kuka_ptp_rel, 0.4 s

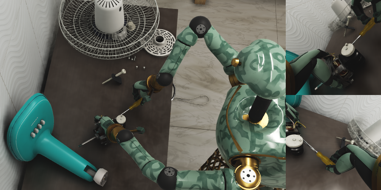R joints 132 28 30 117 74 47 -46, 422 -170 52, 1 27 -96, 73 -65 -18, 10, tips 13 26 105, 17 49 106, 3 49 105. L joints 92 10 73 62 92 29 -172, 531 -36 49, 13 -11 -99, -68 72 -17, 71, tips 4 1 103, 19 -84 106, 4 -81 105. Torso joints 569. Camera 373 714 1615, 2 -50 -86, -100 -9 3

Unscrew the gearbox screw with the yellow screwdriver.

R: PTP_REL {A1 -10.75, A2 11.42, A3 9.58, A4 -22.34, A5 39.89, A6 3.58, A7 -46.17}
R: GRIP(0.5)
L: GRIP(55.9)
